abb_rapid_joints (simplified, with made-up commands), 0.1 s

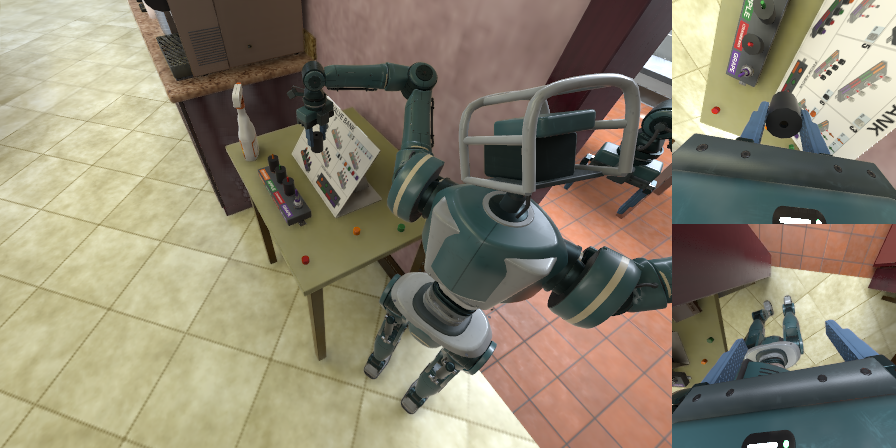R joints 133 43 -85 118 -45 103 -98, 279 -139 360, -1 0 -100, 0 -100 0, 110. L joints 118 27 65 106 63 94 125, 67 595 275, 0 0 -100, 100 -9 0, 42. Torso joints 494. Base. Camera -536 -18 907, 47 41 -78, 66 -75 1
T_ROB_R: MoveAbsJ [132.8,42.6,-85.5,117.9,-44.8,102.8,-98.0], v10, fine, tool0;
T_ROB_R: g_MoveTo 110.0;
T_ROB_L: MoveAbsJ [118.0,27.2,64.7,105.7,63.1,93.7,125.5], v10, fine, tool0;
T_ROB_L: g_MoveTo 41.9;
Set_torso [494.2];
Set_base [0.0,0.0,0.0];

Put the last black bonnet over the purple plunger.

T_ROB_R: MoveAbsJ [132.8,42.6,-85.4,117.9,-44.8,102.8,-97.9], v10, fine, tool0;
T_ROB_L: MoveAbsJ [114.8,34.3,66.1,108.2,67.9,92.1,140.5], v300, fine, tool0;
T_ROB_L: g_MoveTo 37.1;
Set_base [-0.1,0.0,0.0];
